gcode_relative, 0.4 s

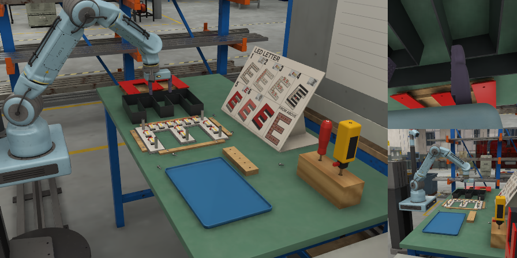R 553 53 87, 1 0 -100, -100 5 -1, 72. Base. Camera 122 -1405 622, 36 83 -42, 92 -39 1

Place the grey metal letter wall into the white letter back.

G91 G1 X5.3 Y-4.0 Z-29.1
